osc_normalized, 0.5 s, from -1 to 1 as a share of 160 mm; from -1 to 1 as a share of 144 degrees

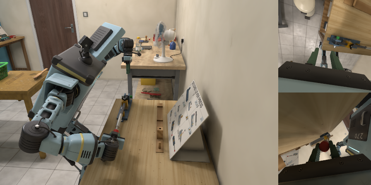R 354 -299 51, -9 95 -31, -97 -1 26, 29. L 354 268 209, 0 -19 -98, 0 -98 19, 39. Base. Camera 569 -1184 732, -8 90 -43, 100 9 -1

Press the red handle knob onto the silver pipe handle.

[0.002, 0.091, 0.005, 0.002, 0.000, -0.001, 0.64, 0.000, 0.000, 0.000, 0.000, 0.000, 0.000, 0.30, 0.000, 0.000, 0.000]
